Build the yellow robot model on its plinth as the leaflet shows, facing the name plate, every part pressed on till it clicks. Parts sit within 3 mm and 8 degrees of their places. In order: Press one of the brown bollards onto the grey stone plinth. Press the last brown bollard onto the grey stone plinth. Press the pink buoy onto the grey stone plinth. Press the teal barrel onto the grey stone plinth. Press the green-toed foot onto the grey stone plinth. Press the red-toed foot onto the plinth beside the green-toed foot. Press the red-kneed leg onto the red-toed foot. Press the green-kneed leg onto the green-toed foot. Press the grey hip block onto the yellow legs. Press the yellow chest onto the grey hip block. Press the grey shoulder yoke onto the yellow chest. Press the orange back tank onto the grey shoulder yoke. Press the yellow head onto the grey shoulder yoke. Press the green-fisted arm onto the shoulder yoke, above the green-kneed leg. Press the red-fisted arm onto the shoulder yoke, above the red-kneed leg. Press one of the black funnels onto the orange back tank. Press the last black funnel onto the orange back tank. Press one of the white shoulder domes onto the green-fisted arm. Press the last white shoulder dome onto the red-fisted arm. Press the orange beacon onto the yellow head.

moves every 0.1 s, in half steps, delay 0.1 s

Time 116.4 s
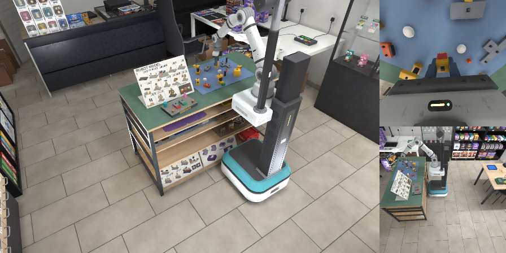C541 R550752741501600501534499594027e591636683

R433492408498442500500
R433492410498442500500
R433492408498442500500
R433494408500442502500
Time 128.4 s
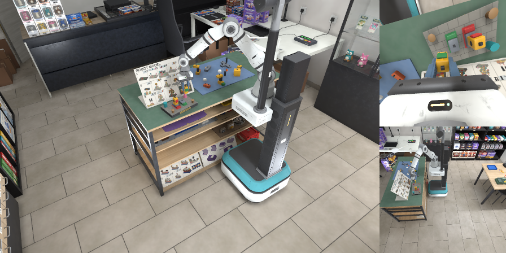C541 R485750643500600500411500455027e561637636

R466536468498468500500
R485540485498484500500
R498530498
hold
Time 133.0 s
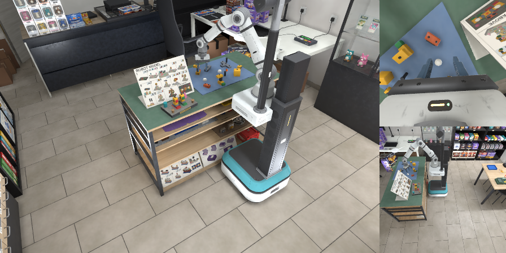C541 R520745709499600500400499499052e580631664

R527518626502528500500
R525520626500526500500
R523520627500526500500
R523522627502526500500
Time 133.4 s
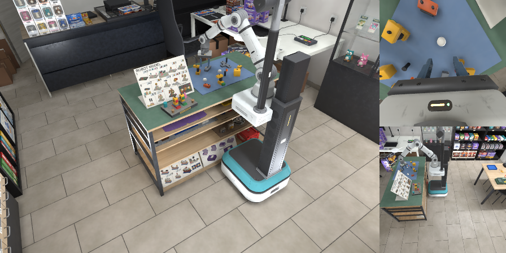C541 R526749734499600500402499519052e580639678

R521526625502526500500
R520530617502524500500
R518532607500520500500
R515534585502516500500
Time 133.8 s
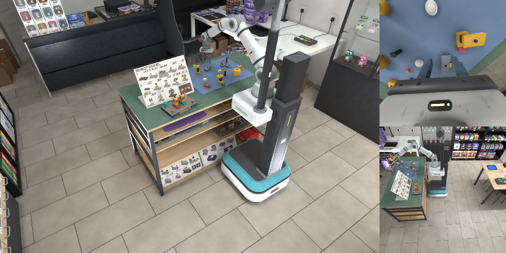C541 R531754759499600500407499536052e579651693

R511536559502510500500
R504528532502506500500
R501514514
hold
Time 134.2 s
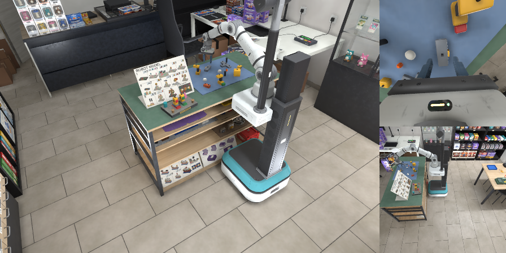C541 R534760772499600500410500543052e579662702

hold
R500500498
hold
R500510498500500500508
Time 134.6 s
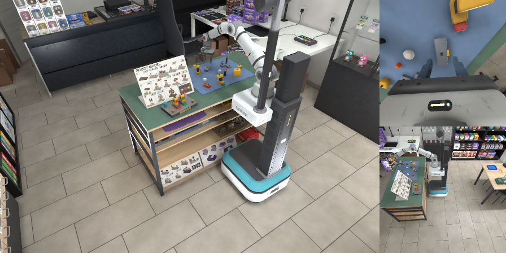C541 R534761773499600501410499544052e579662702

R500530498
R500554498
R500566500
R500564500
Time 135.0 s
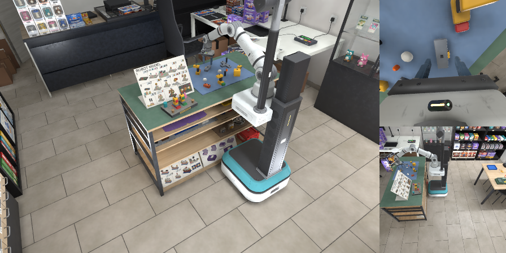C541 R534768773499600500410499544060e578666704

R500552500
R500534498
hold
hold
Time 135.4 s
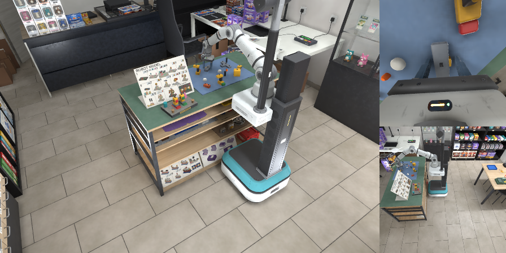C541 R534777773499600500410499544060e577670706

R500498500
hold
R500500500500500498460
R500500500500500498460
R500500500500500500460
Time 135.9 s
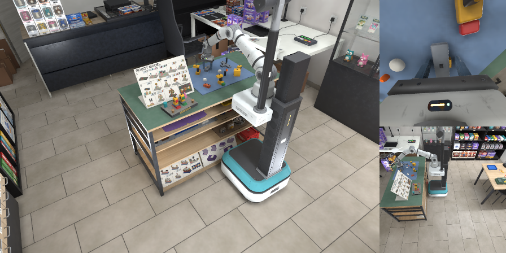C541 R534778773500600501410500544059e576671706

R502498500500500500460
R502498500500500500460
R500500500500500500490
R500496500500500500490
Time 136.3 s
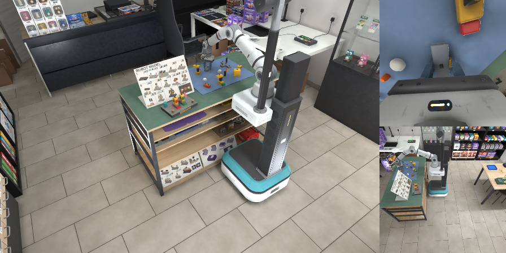C541 R534777773500600500410500544041e576670706

R500470498500500500490
R498442494500502500500
R493414476500514500500
R490404453500528500500
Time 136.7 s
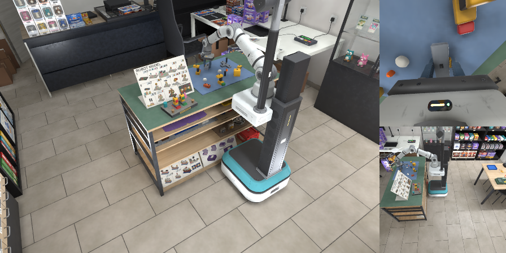C541 R534770772500600501411500545041e577667704

R484410431500542500500
R482426417500550500500
R479442407498556500500
R479452403498560500500
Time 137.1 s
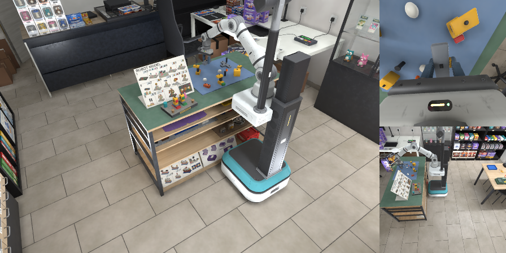C541 R530754758500600501428499569041e579652694

R481460401498562500500
R481466401500564500500
R479470401500564500500
R477474401500566500500
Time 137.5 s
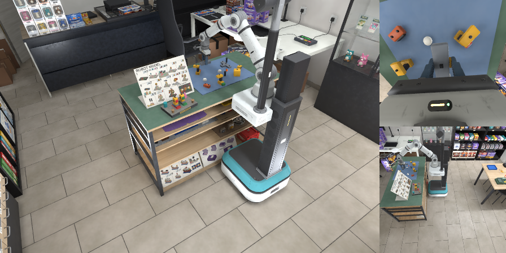C541 R526746738500600501464499593041e580640681

R477478403498566498500
R479480405498568500500
R477482405498570500500
R475484405500570500500
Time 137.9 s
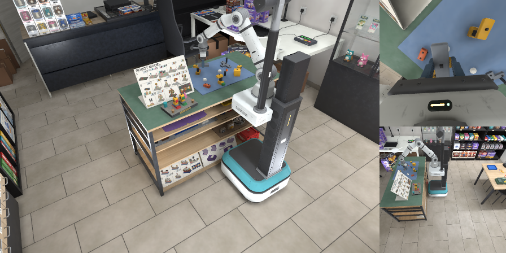C541 R521742719500600501509499600041e580633669

R473486406500570500500
R471488408500572500500
R469490410498572500500
R465494410498572500500
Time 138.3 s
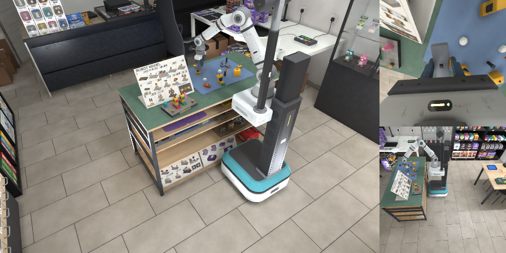C541 R515739700500600501555499583041e580629659

R461494412500572500500
R459494412500572500500
R457496412500572500500
R455500413500572502500
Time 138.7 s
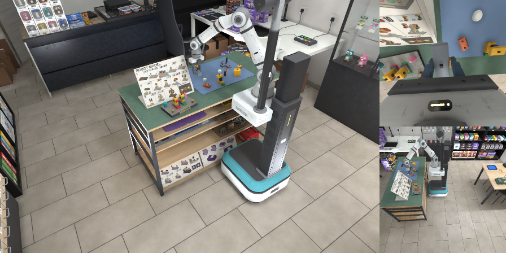C541 R507738682501600500588499547041e577628652

R451502413500572502500
R448502415500572502500
R446504415500570500500
R444506415500570500500
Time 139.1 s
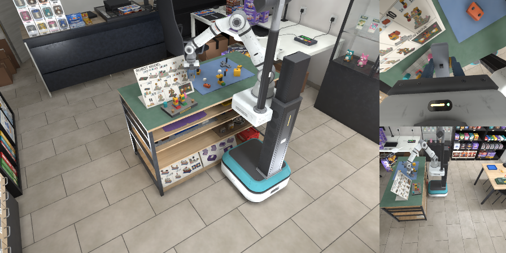C541 R497739665500600500600500499041e573629645

R443508413498568502500
R441510413500568502500
R441512413500566502500
R441516415500564500500
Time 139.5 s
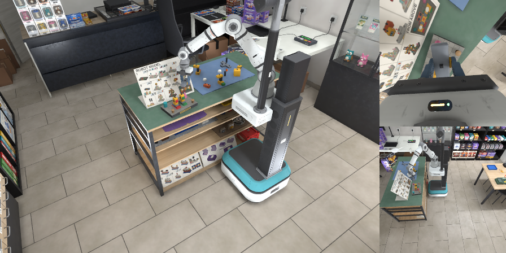C541 R485740648500600500589500454041e565634639

R444518421500558502500
R452524433500550502500
R468534456500534502500
R487540479
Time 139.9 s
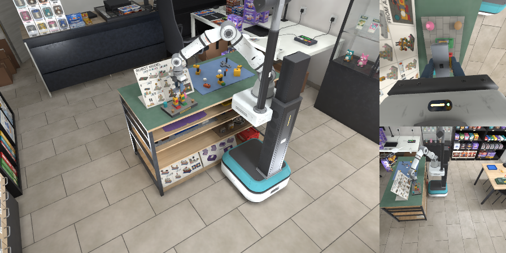C541 R474746633500600500564500423041e555642631

R496530494498506500500
hold
hold
hold
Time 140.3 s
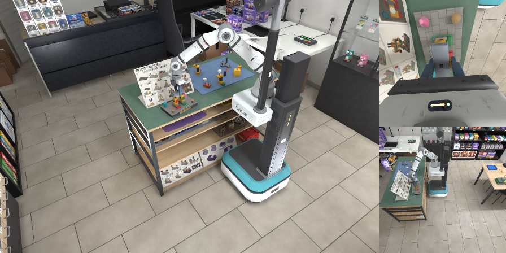C541 R473749632500600499561500421041e553644631

hold
R502508502502498502500
R502516502
R502520500
R500518500
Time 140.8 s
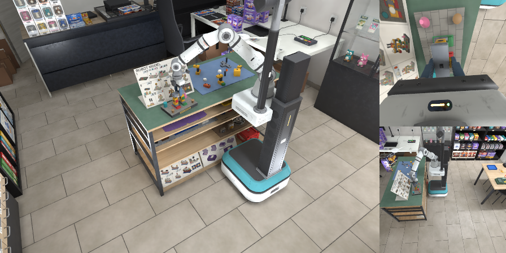C541 R473752632499600500562501422041e553644631

R500518500
R500520500
R500524500
R500530500
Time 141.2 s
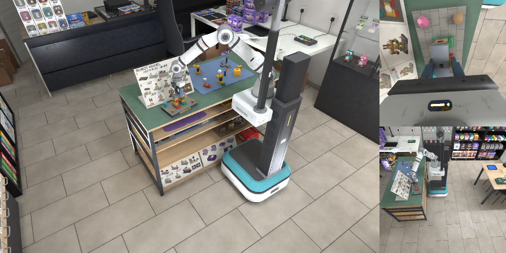C541 R473754632499600500562501422041e551645631

R500530500
R500526502
R500514502
R500502502
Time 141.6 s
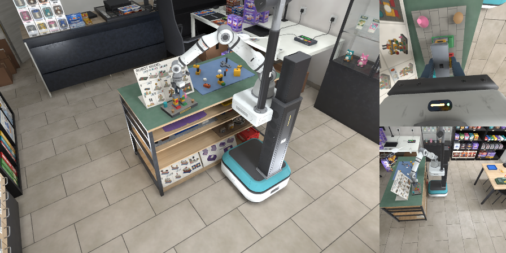C541 R473755632499600500562501422041e551646631

R500500502
hold
hold
R500500502500500500533
hold
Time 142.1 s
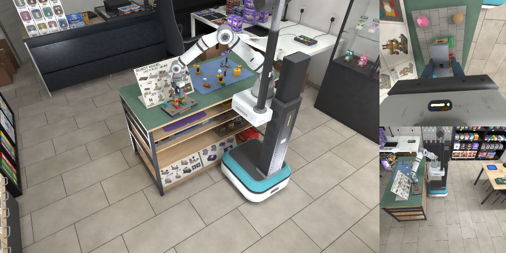C541 R473755632499600500562500422041e551645631

hold
hold
hold
hold
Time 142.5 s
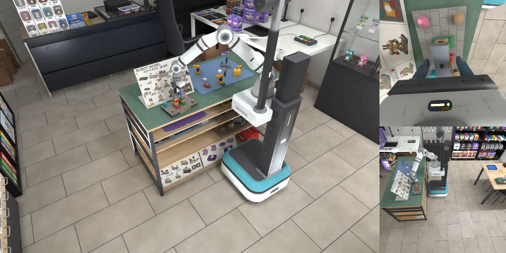C541 R473755632499600500562500422072e551645631

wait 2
R500484500
R500460500
R517442515500498500500
R546442541500492500500
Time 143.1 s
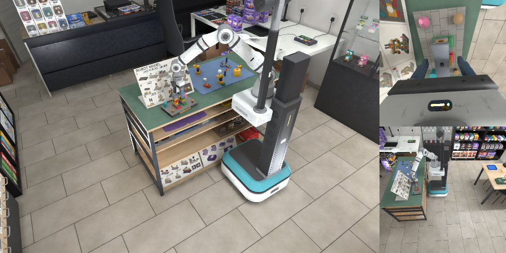C541 R473751632499600500562500422074e553644631

R573456566500486500500
R588470579500484500500
R594484583500482498500
R596490585500482498500
